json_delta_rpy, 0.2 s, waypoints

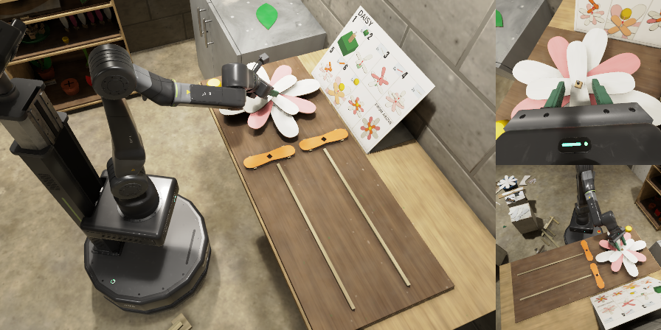R 486 352 916, 44 55 -71, 79 -62 0, 53. Base. Camera 541 -619 1873, -7 56 -83, 99 14 1

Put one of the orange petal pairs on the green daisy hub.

{"arm": {"position": {"x": -2.5, "y": -18.0, "z": 21.7}, "rotation": {"roll": 0.0, "pitch": 0.0, "yaw": -1.0}}, "base": {"forward": -0.2, "left": -0.1, "turn_left": 0.0}}
